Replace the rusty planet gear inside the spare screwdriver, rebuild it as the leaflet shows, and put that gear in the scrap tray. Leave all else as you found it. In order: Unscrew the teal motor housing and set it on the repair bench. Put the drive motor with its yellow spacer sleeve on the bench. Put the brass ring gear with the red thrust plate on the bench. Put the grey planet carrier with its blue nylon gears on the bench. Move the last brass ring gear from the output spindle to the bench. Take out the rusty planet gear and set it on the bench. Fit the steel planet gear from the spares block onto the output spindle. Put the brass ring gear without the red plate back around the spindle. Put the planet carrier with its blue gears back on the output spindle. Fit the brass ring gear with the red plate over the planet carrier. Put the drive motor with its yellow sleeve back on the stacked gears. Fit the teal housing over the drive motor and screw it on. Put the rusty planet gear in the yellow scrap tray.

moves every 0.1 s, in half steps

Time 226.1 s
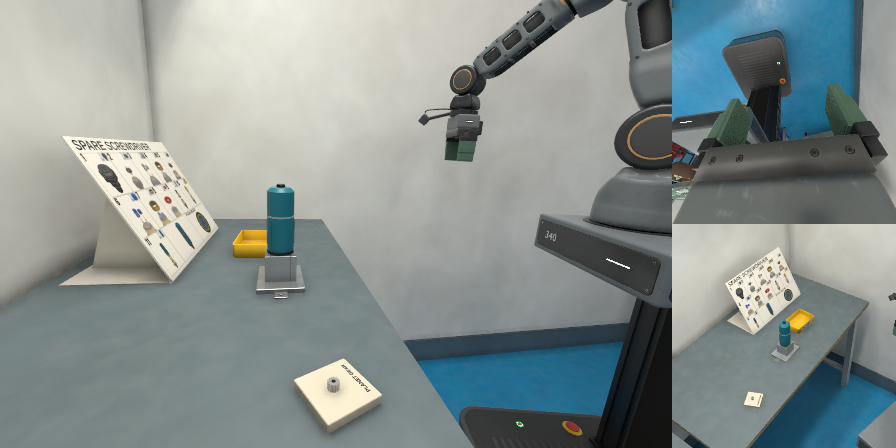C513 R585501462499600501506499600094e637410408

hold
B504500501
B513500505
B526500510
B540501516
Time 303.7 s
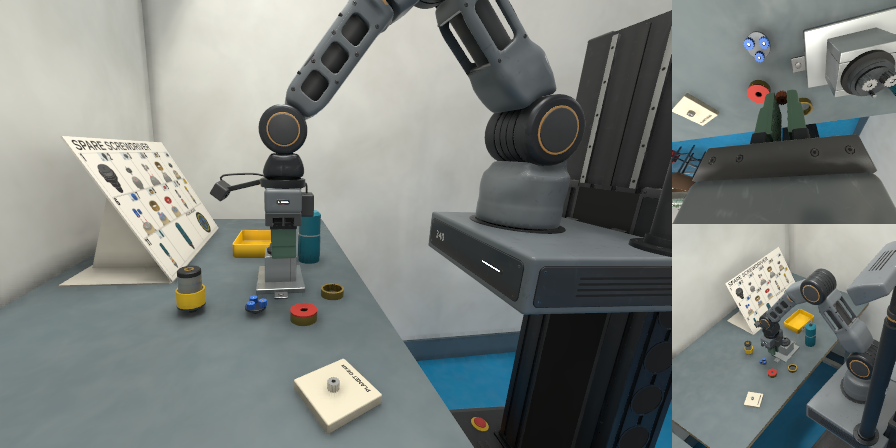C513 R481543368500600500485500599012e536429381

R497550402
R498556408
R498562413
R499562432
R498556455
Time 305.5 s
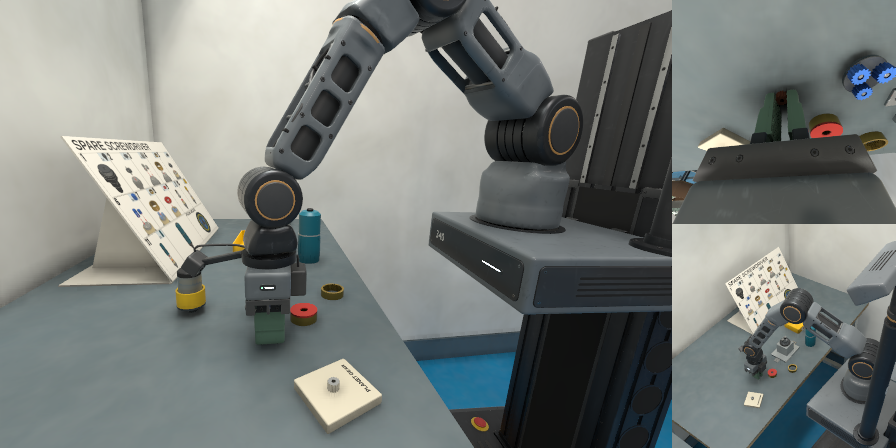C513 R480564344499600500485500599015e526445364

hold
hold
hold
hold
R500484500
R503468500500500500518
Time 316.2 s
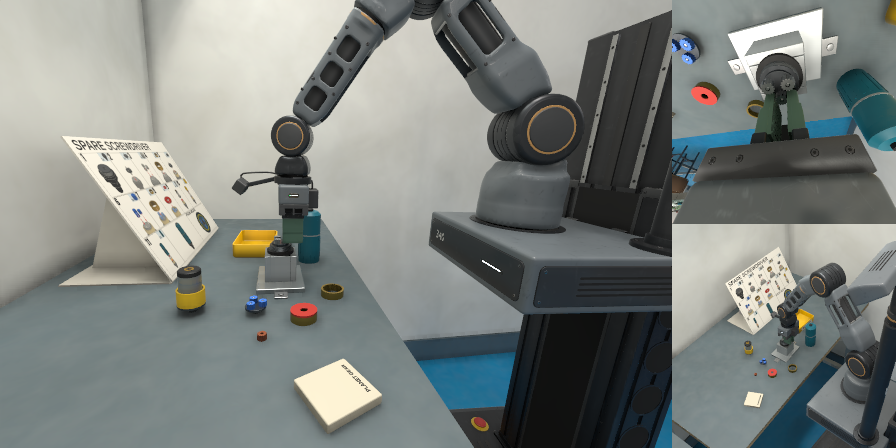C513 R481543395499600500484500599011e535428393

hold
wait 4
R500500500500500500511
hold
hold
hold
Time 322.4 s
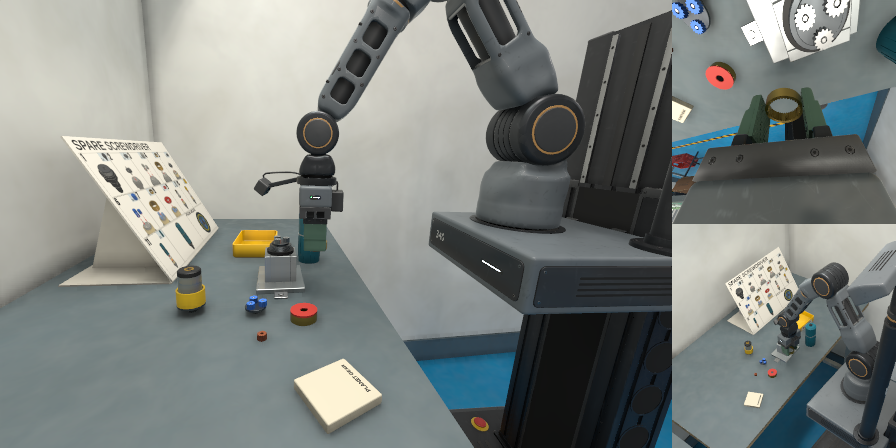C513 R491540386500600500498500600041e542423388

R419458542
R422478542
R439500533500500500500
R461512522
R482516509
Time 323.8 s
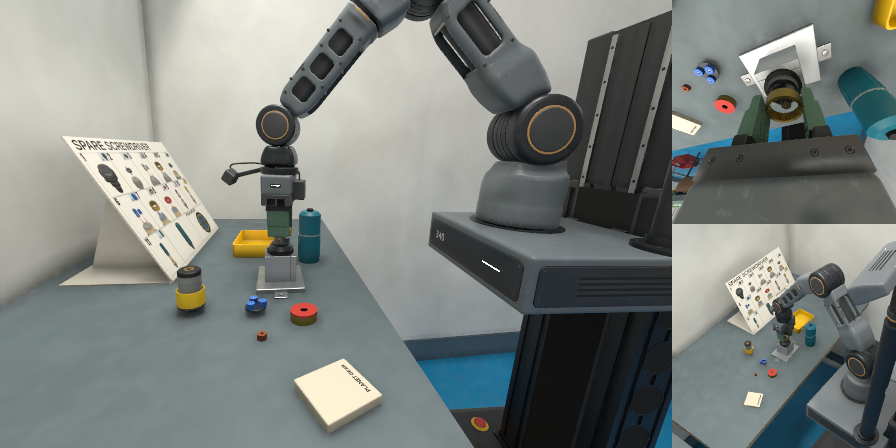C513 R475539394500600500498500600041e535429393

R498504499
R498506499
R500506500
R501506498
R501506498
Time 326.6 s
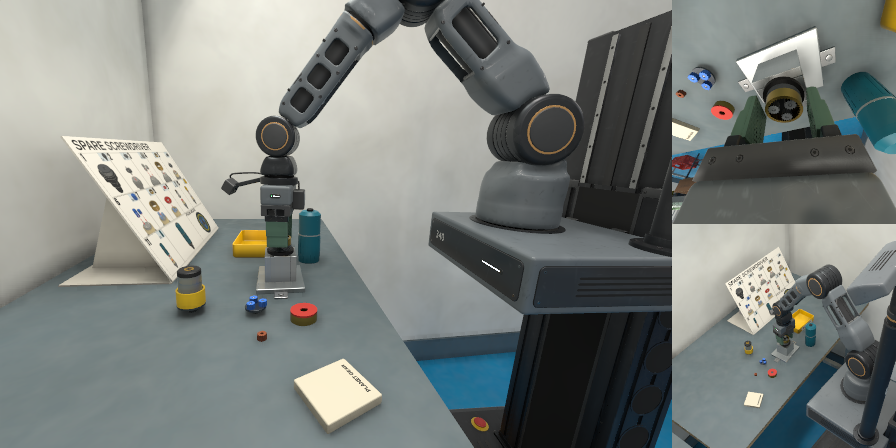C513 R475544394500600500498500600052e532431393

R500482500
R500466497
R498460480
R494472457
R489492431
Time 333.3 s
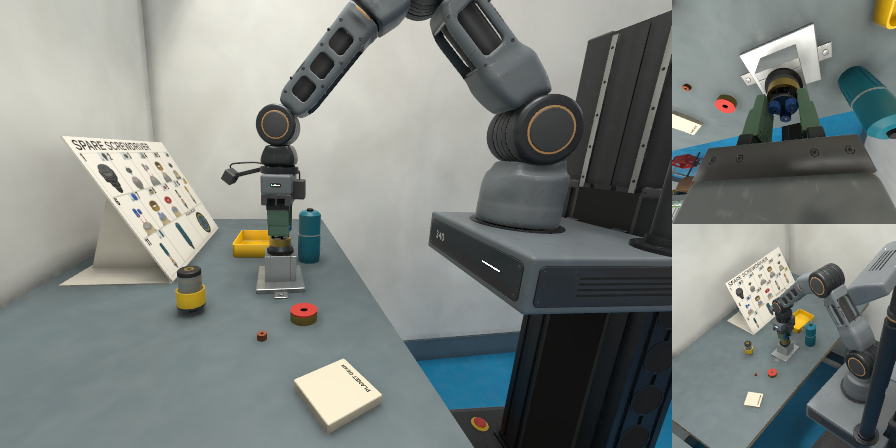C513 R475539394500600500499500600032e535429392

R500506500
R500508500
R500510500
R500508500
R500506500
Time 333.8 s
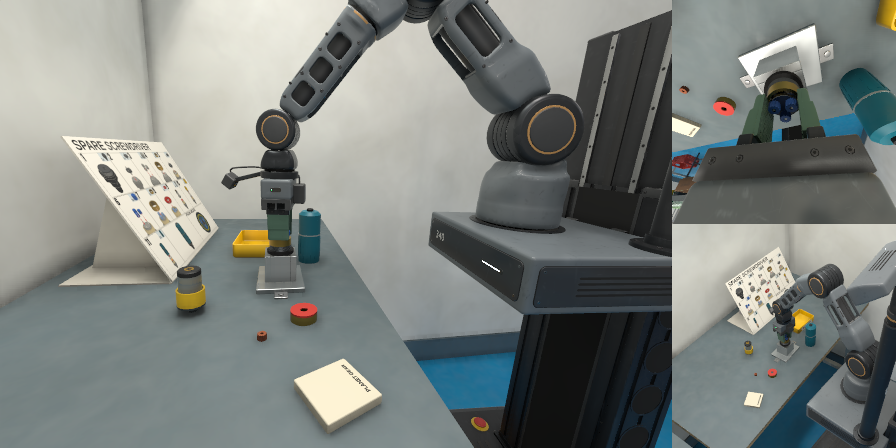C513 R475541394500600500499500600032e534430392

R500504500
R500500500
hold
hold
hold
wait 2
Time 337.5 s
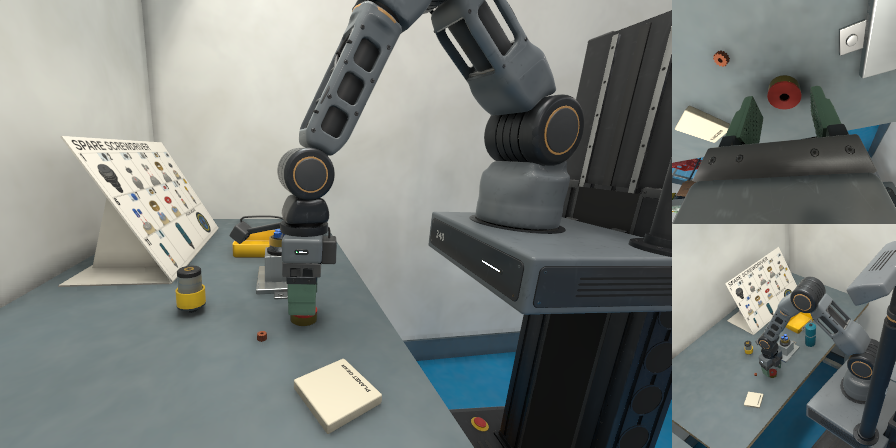C513 R491557358500600500499500600060e532434372

R500520500
R500526500
R500526500
R500520500
R500512500
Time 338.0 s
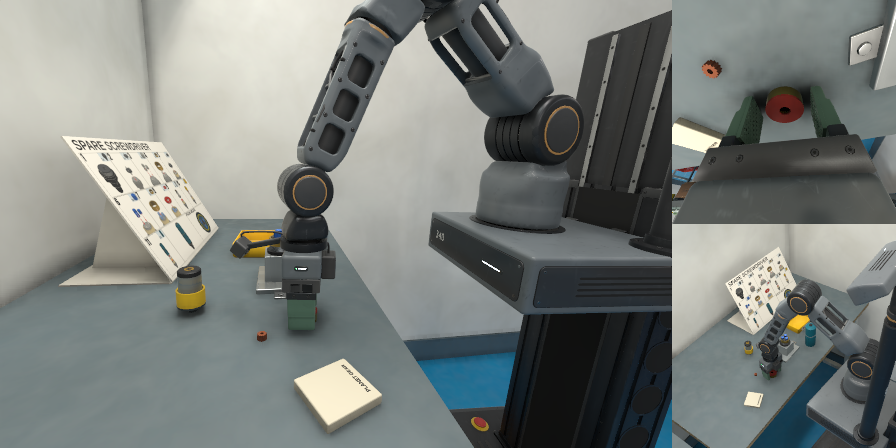C513 R491563358500600500499500600060e529438371

hold
R502502501
R502500501500500500460
R500500500500500500460
R500500500500500500460
R500500500500500500460
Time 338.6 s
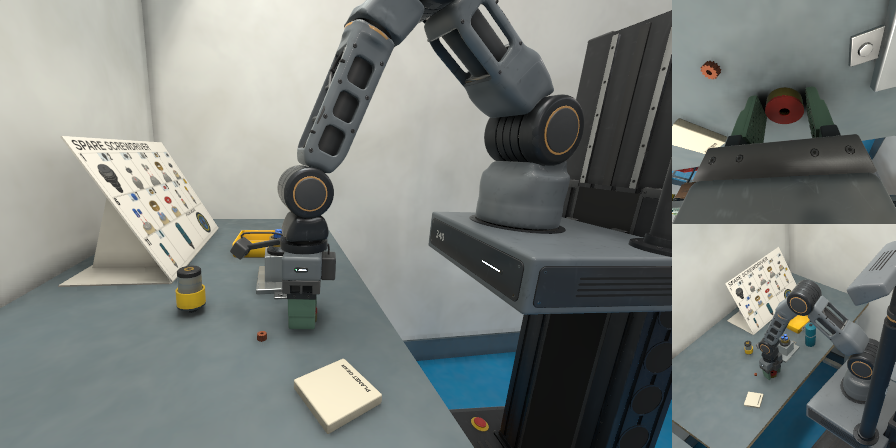C513 R491563358500600500499500600046e529439371

R500500500500500500460
R500500500500500500490
R500500500500500500490
R500500500500500500490
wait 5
R500492500
R499480502
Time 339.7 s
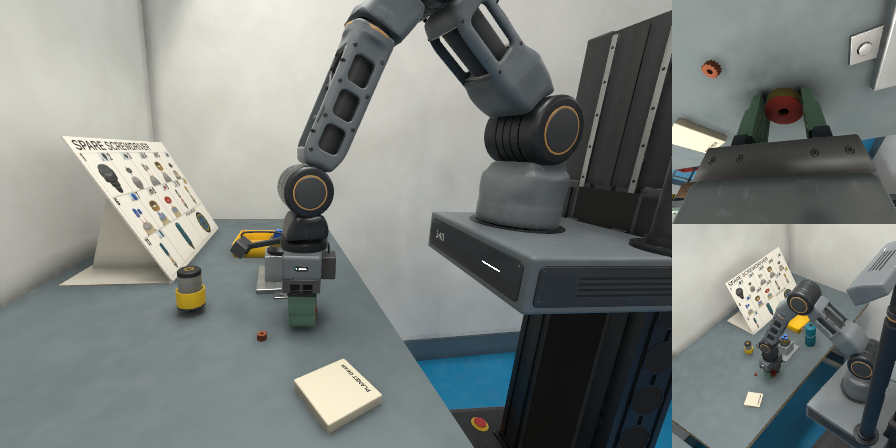C513 R491562358500600500499500600041e529438371

R496458507
R495438516
R486424533
R480422550
R472426565
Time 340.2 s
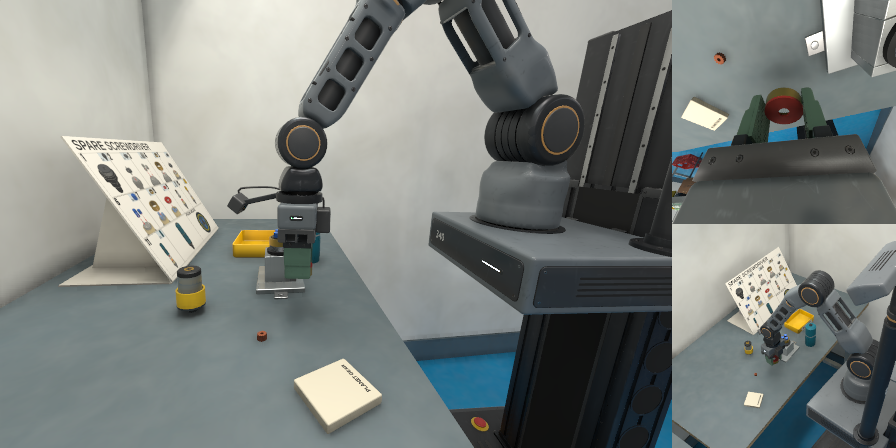C513 R487545366500600500498500600041e536429378

R469434573
R467444579
R464452585
R464468585
R468484577
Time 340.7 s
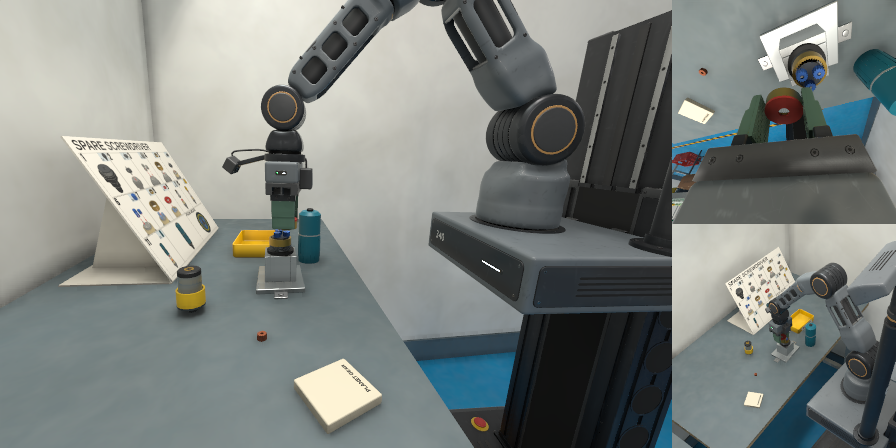C513 R479533386500600500498500600041e540424389

R477504556
R485518534
R493520515
R497512503
R500504500
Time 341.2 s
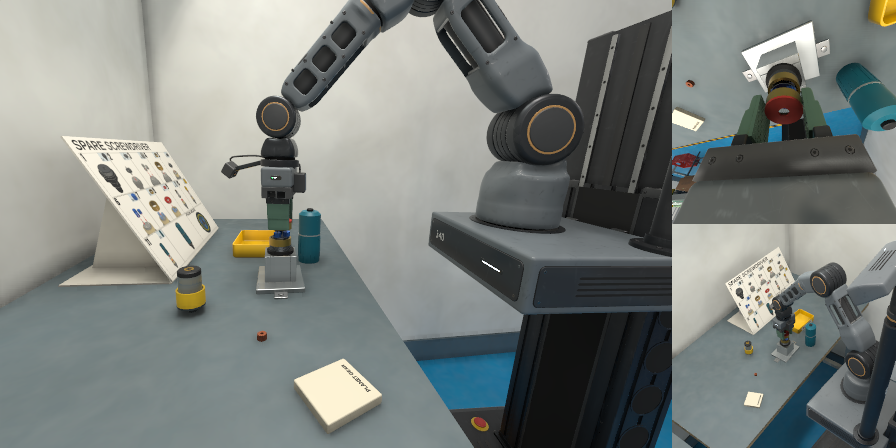C513 R475536394500600500498500600041e536427392

hold
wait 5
R500502500
R500506500
R500508500
R500506500
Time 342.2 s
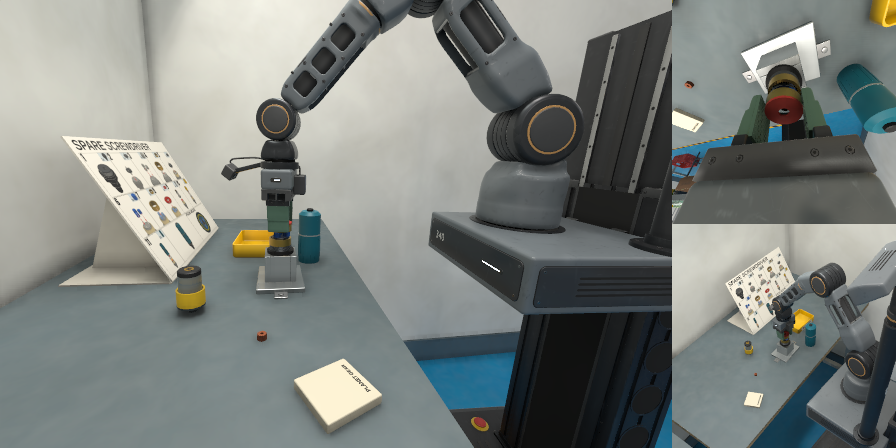C513 R475537394500600500498500600041e536428392

R500506500
R500506500
R500506500
R500508500
R499510502
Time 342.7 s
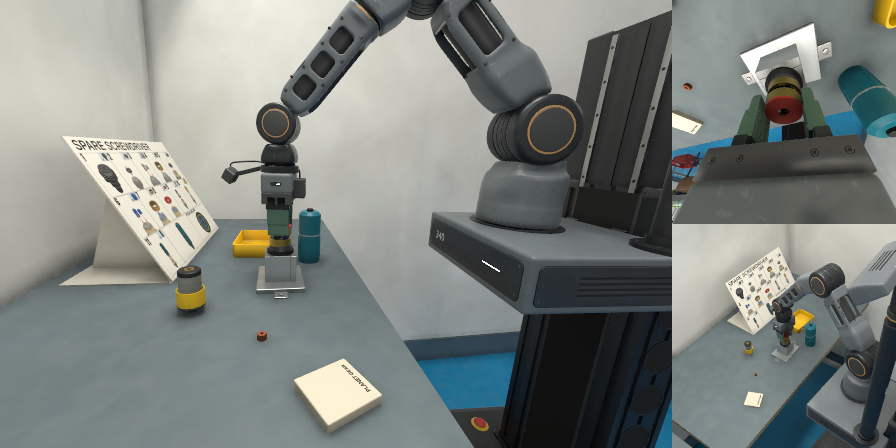C513 R475539394500600500498500600041e535429392

R497510500
R497508500
R500506500
R500506500
R500500500
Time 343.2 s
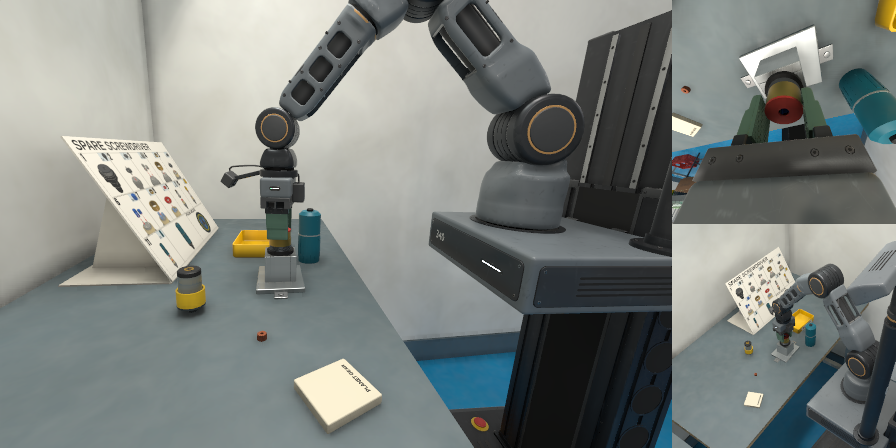C513 R475540394500600500498500600041e534430392

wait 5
R500500500500500500513
hold
hold
hold
hold
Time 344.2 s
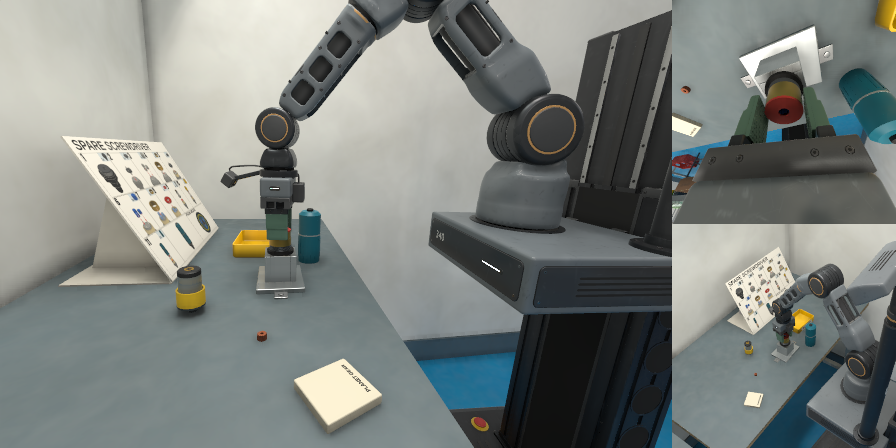C513 R475540394500600500498500600045e534430392

hold
hold
hold
R502480501
R498460499500500500504
R484452482
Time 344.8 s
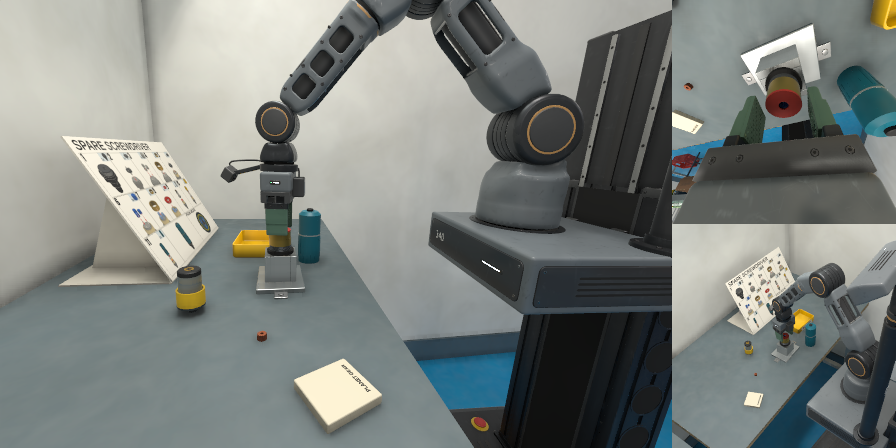C513 R475536394500600500498500600054e536428392

R465460461
R444478436
R431496423
R425510415
R425520415
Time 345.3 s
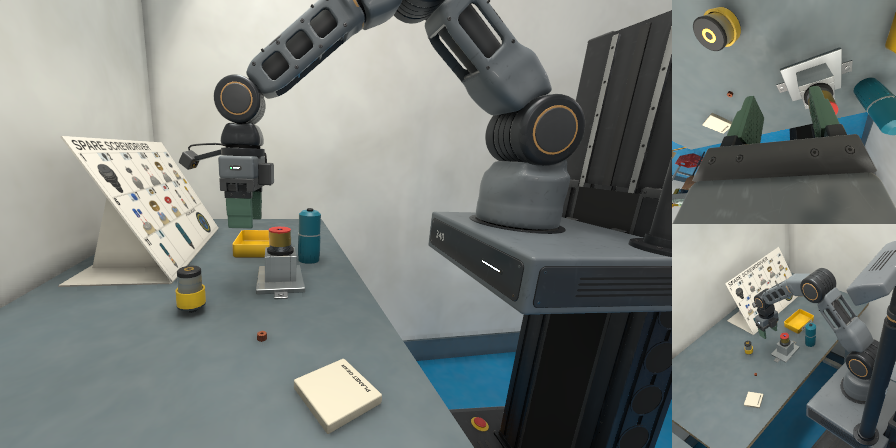C513 R461532378501600500498500600058e530434385

R428532421
R436540430
R453540446
R471536466
R484526485
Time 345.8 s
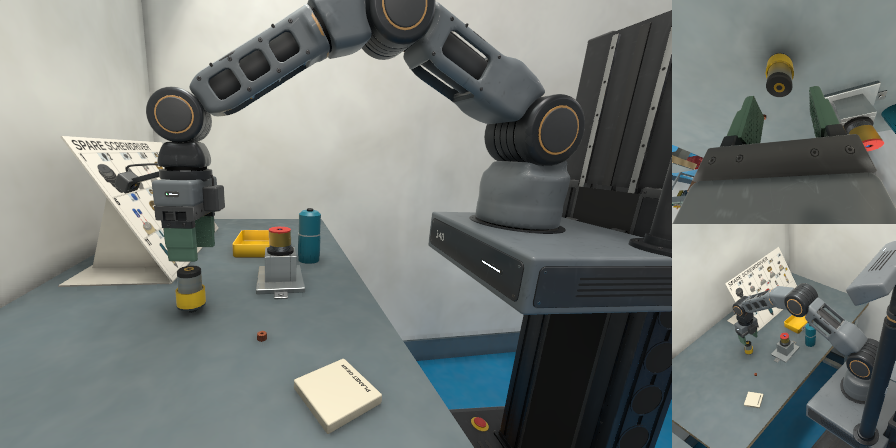C513 R447541361501600500498500600058e519451377

R494516495
R498506499
hold
hold
hold
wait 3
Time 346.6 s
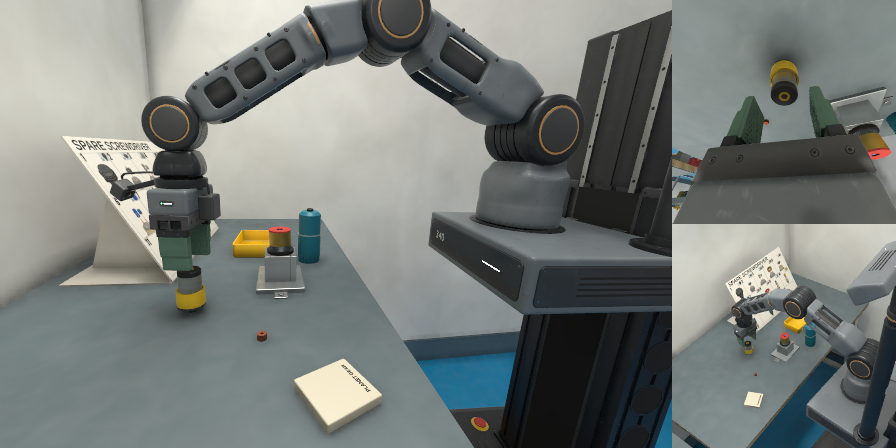C513 R446543361500600500498500600058e518452376

R500514500
R499530502
R499546502
R499548502
R500536500
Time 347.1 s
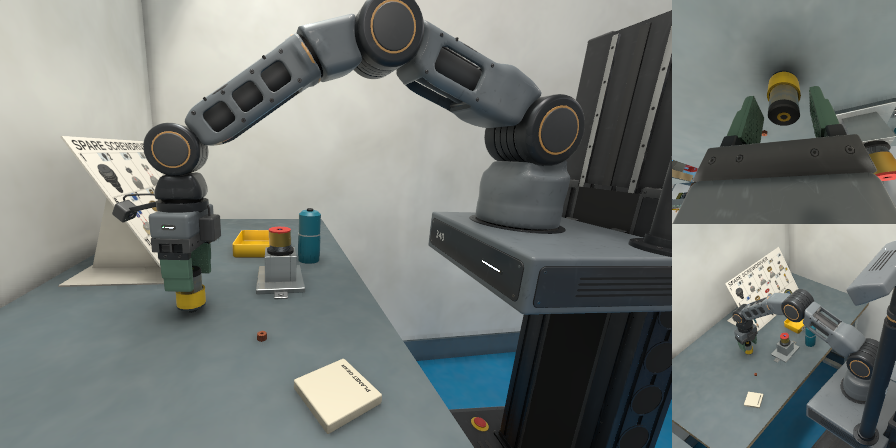C513 R446552361501600500498500600058e516457376

R500518500
hold
R500502500
R500500500500500500460
R500500500500500500460
R500500500500500500460
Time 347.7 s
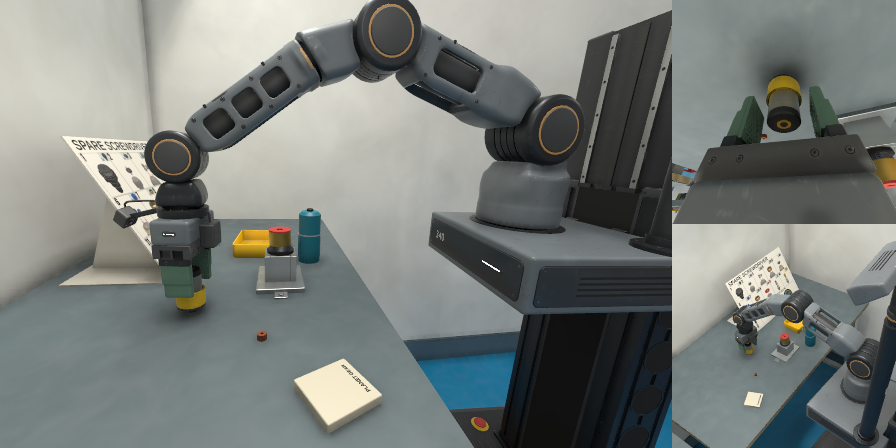C513 R446553361500600500498500600058e516459376

hold
R500500500500500500460
R500500500500500500460
R500500500500500500466
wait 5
R500494500
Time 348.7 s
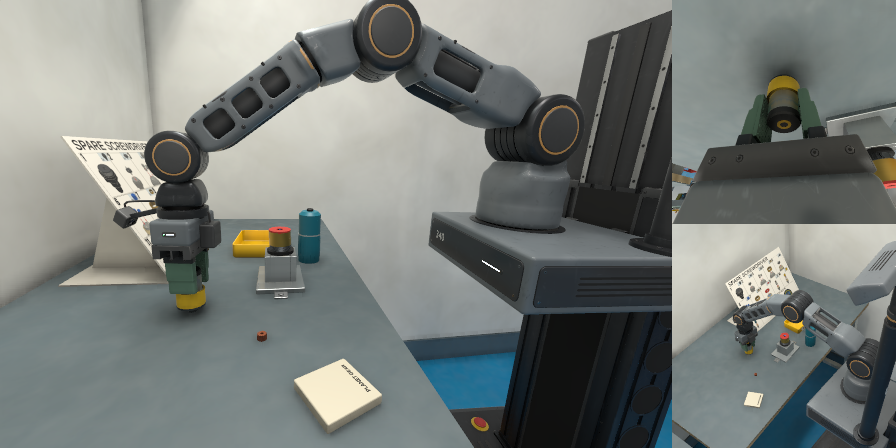C513 R446553361500600500498500600034e516459376

R502482501
R505458507
R511436514
R527420530
R543418545
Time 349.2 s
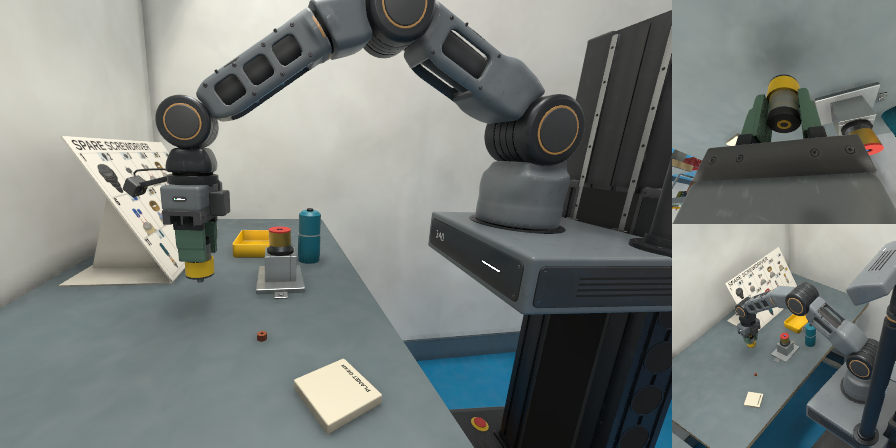C513 R448542364500600500498500600034e520449378

R554424560
R561432568
R564444573
R567452576
R567466576
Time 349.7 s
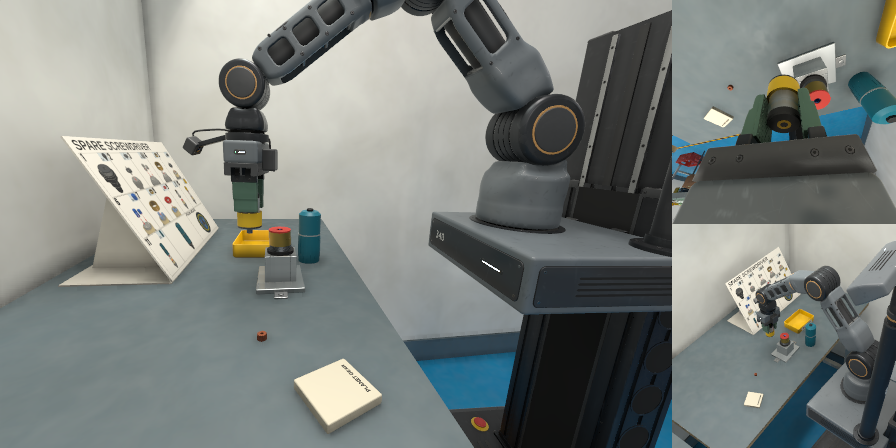C513 R464525381500600500498500600034e535429387

R564478570
R550494556
R534508538500500500500
R516514518
R505510507
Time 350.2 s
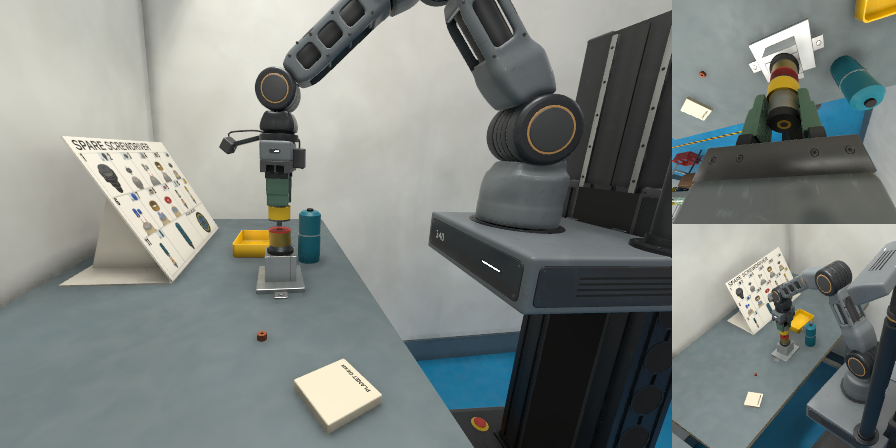C513 R475525394500600500498500600034e542423392

R502504501
hold
hold
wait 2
R500502500
R500504500
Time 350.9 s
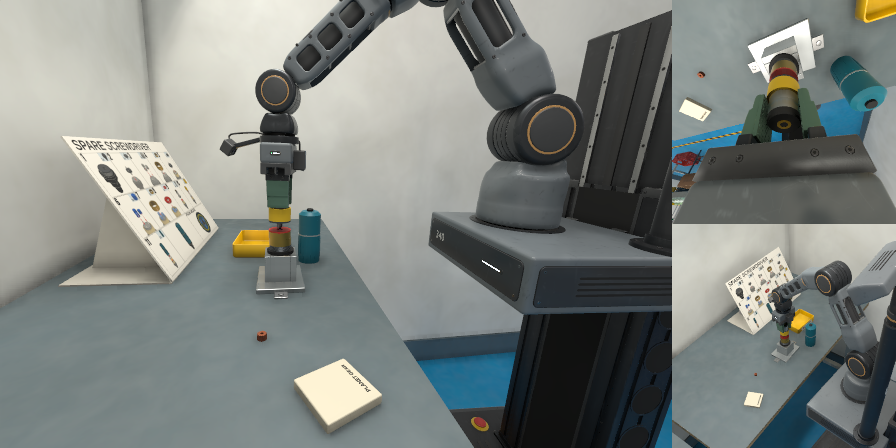C513 R475526394500600500498500600034e542423392

R499506502
R499506502
R500506500
R500504500
R500504500
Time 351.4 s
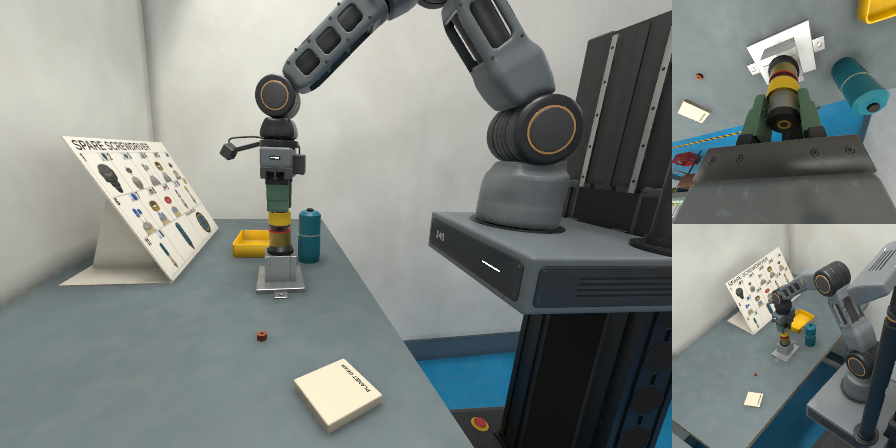C513 R475527394500600500498500600034e541424392

R500506500
R500510500
R500510500
R500508500
R500504500
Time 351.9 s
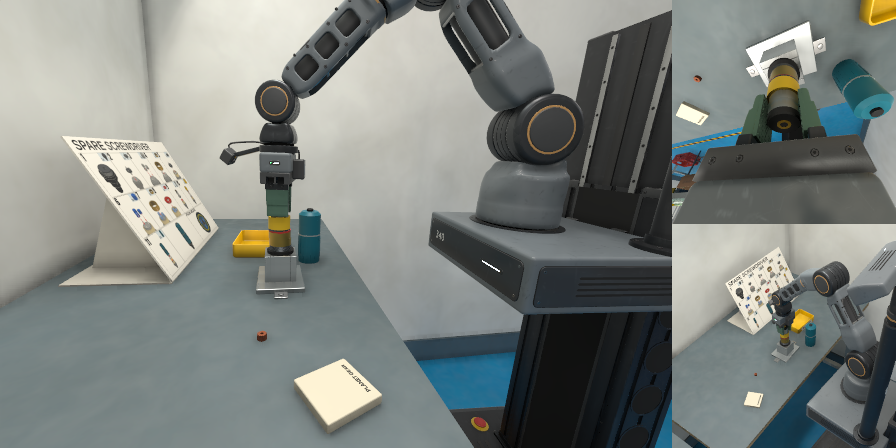C513 R475530394500600500498500600034e539425392

R500498500
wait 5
R500500500500500500516
hold
hold
hold
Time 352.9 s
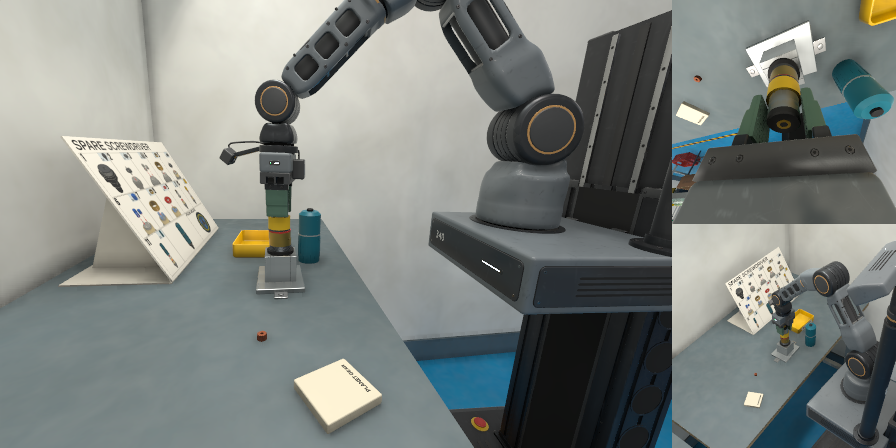C513 R475529394500600500498500600044e539425392

hold
hold
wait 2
R500490500
R500476500
R500458500
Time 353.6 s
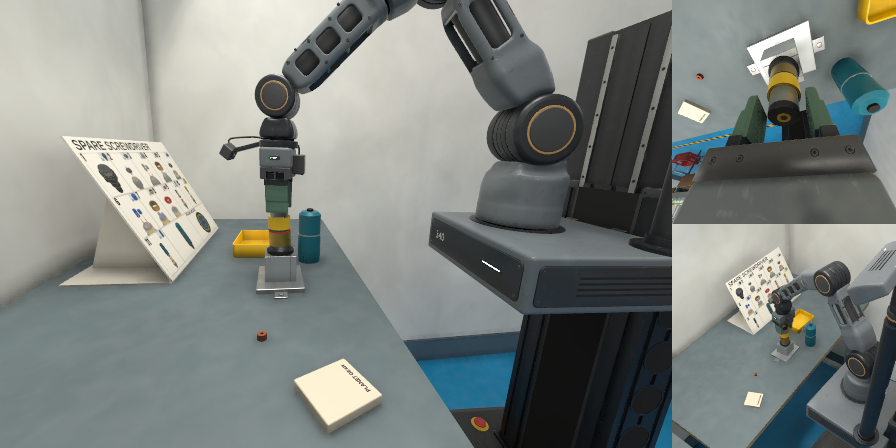C513 R475526394500600500498500600050e541424392

R503446503500500500520
R507448516
R514462537
R523484563
R531504579
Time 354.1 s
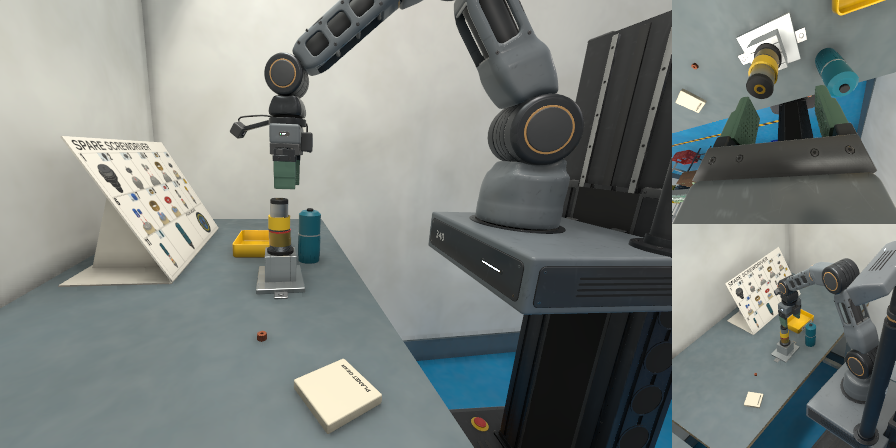C513 R478517404500600500498500600070e547419395

R536518589
R534528587
R532534578
R525538564
R517538545
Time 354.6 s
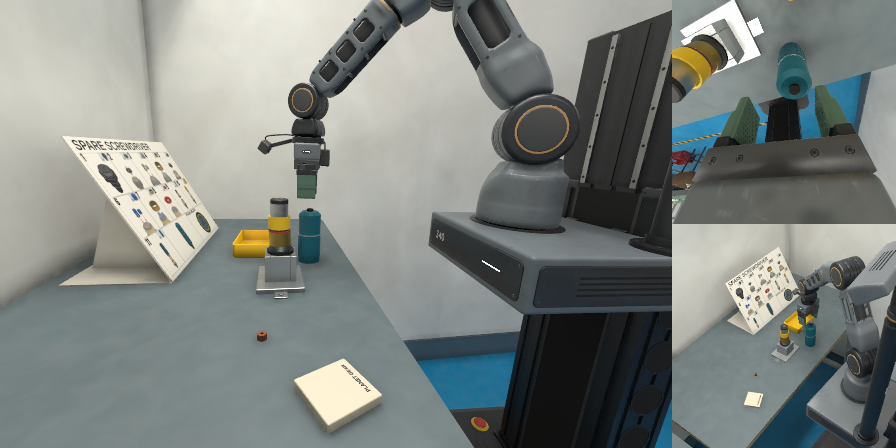C513 R486524423500600500498500600070e548420403

R510530526
R504520511
R500510503
R500504500
hold
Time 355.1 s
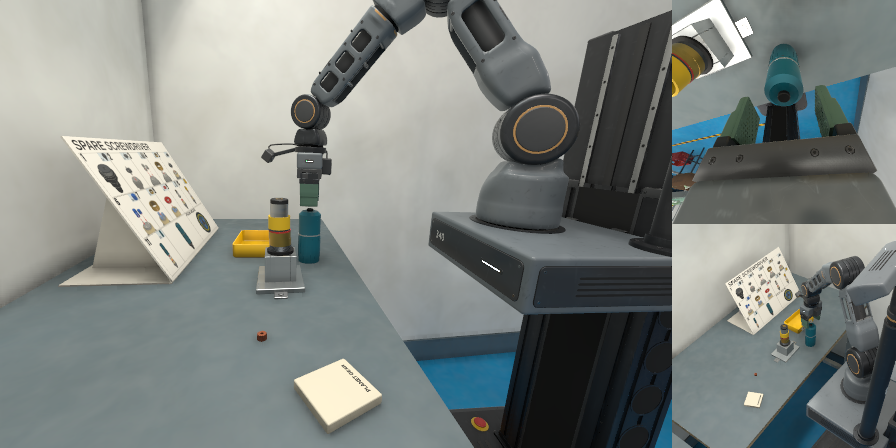C513 R487529426500600500498500600070e546422406

hold
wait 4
R500512500
R500526500
R501546498
R501560498
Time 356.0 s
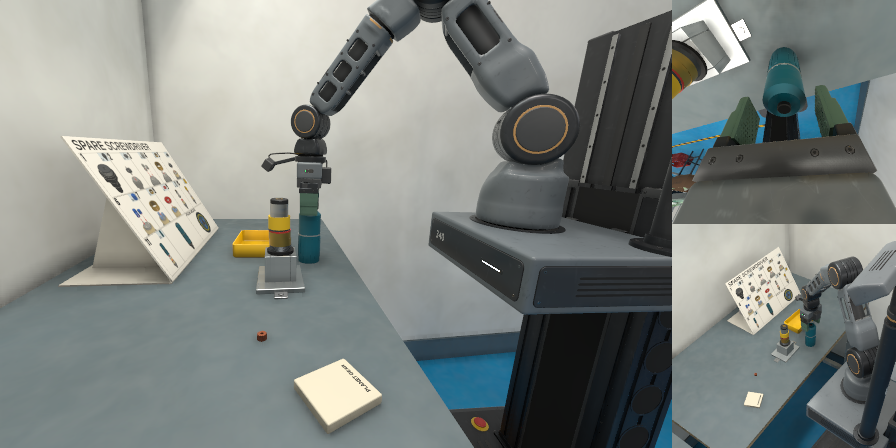C513 R487536426500600500498500600070e543424406

R501558498
R500544500
R500524500
R500514500
hold
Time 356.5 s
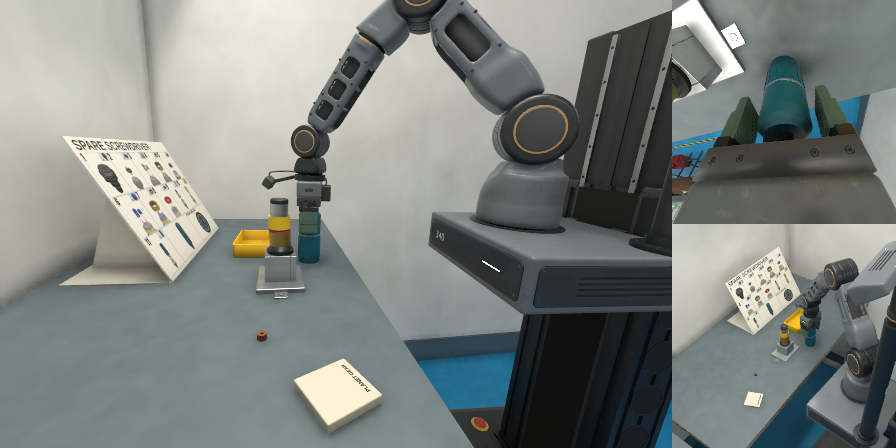C513 R487545426500600500498500600070e538429408

hold
R500498500500500500460
R500500500500500500460
R500500500500500500460
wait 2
R500500500500500500460
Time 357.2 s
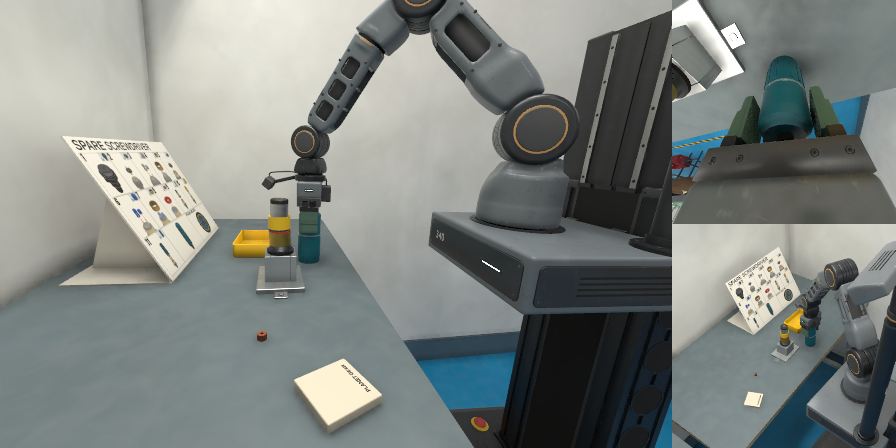C513 R487545426500600500498500600054e538429408

R500500500500500500460
R500500500500500500490
R500500500500500500490
R500500500500500500490
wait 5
R500494500
R500484500
R500462500
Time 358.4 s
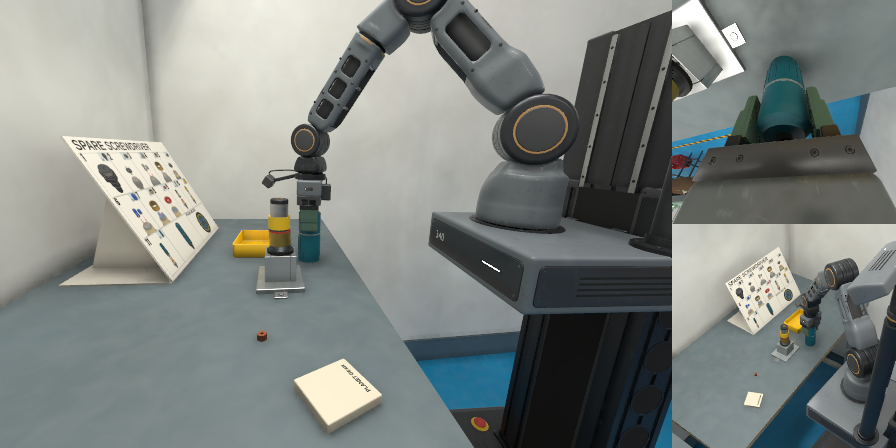C513 R487543426500600500498500600051e539428408

R500442497
R498420493
R494408488
R491404480
R487406471
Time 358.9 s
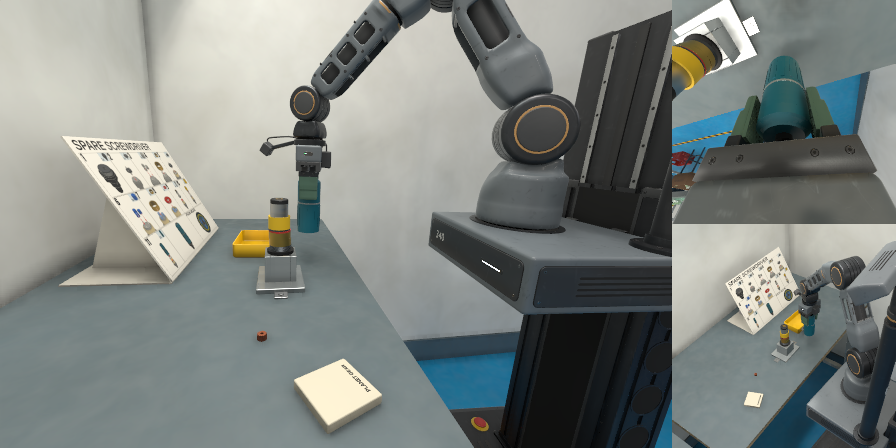C513 R486523423500600500498500600051e549420403

R485410462
R481416454
R476424441
R472434433
R468452422
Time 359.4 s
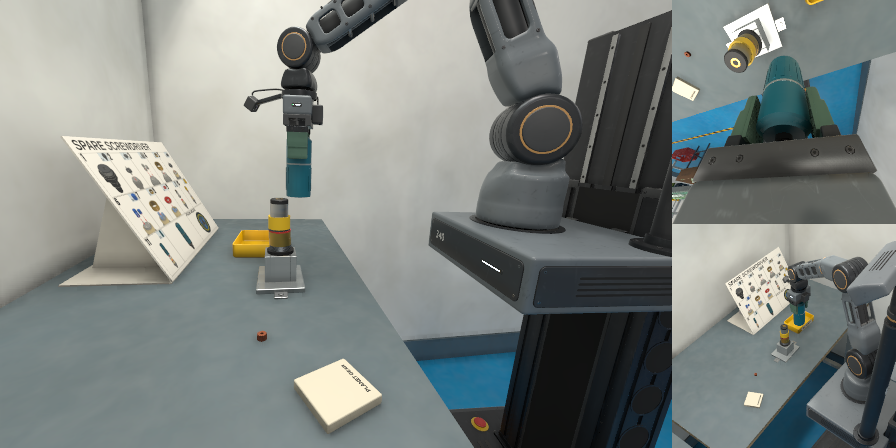C513 R481502410500600500498500600051e556415396

R466470418
R472500430
R479522450
R489540473
R495548491
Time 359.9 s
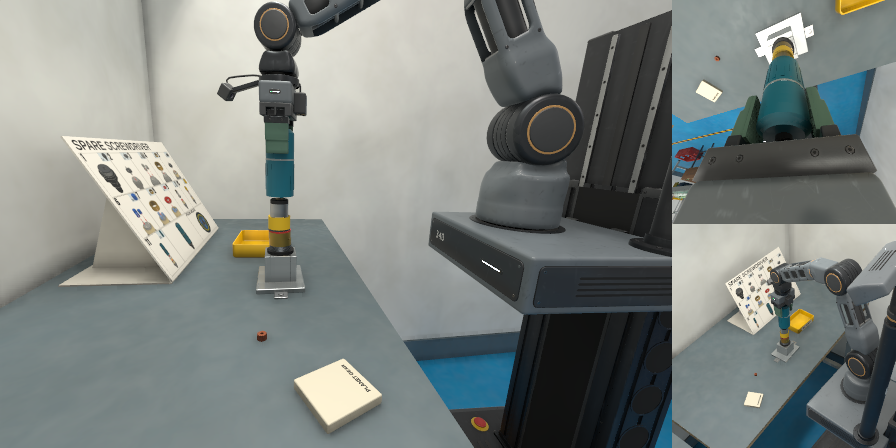C513 R475502394500600500498500600051e552417392

R500544500
R500530503
R502516501
R500508500
R500504500
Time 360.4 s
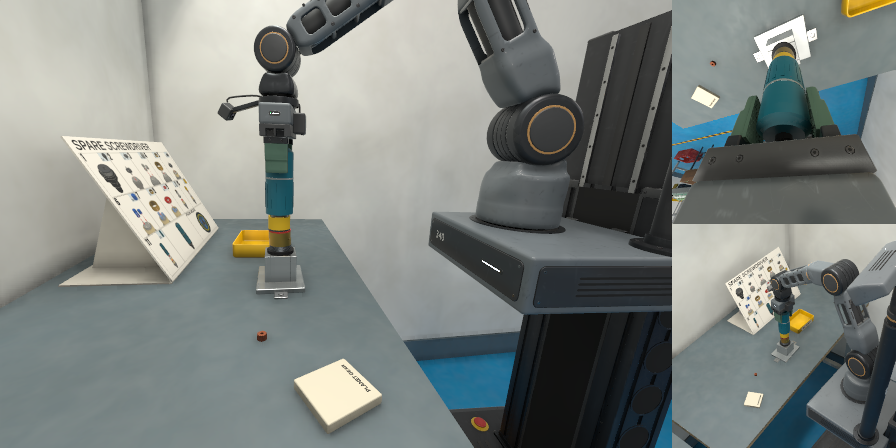C513 R475509394500600500498500600051e549419392

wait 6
R500498500
hold
hold
R500504500
R500506500
R500506500
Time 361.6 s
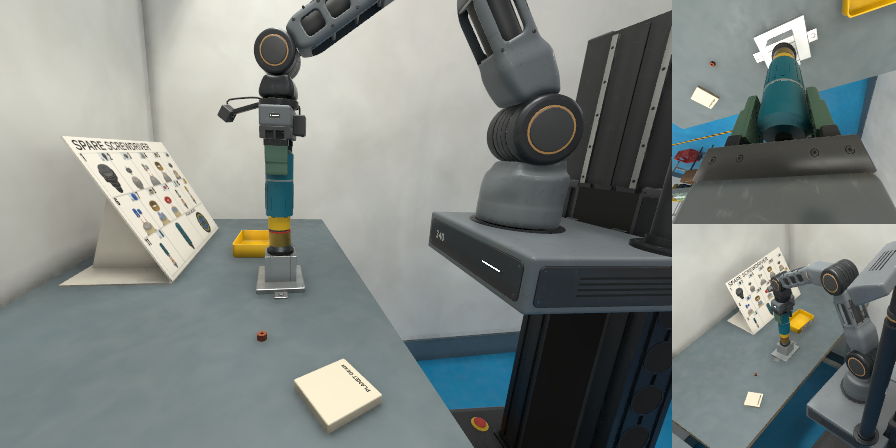C513 R475510394500600500498500600051e548419392

R500504500
R500506500
R500506500
R500508500
R502510501
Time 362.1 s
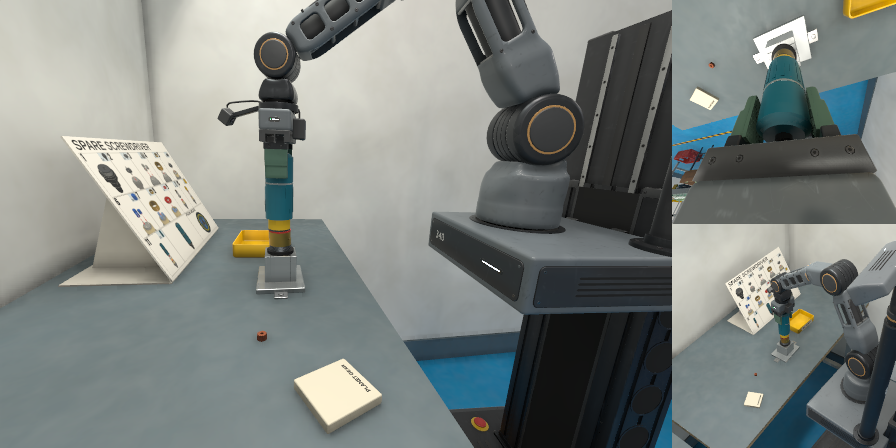C513 R475512394500600500498500600051e548419392

R502512501
R503512500
R501512498
R500512500
R500510500
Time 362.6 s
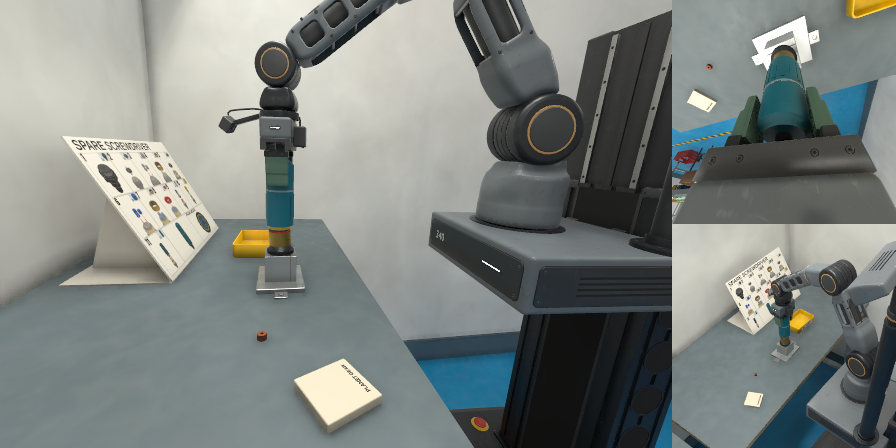C513 R475515394500600500498500600051e546420392

R500510500
R500510500
R500512500
R500512500
R500510500
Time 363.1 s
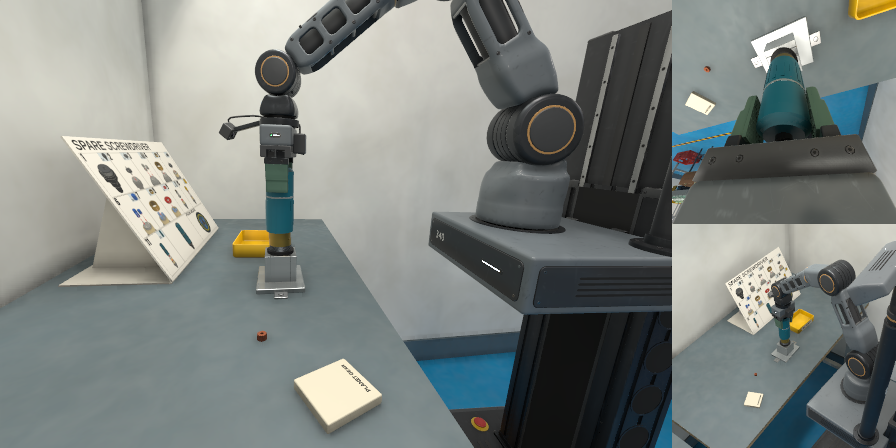C513 R475518394500600500498500600051e545421392

R500510500
R500510500
R500512500
R500510500
R500512500
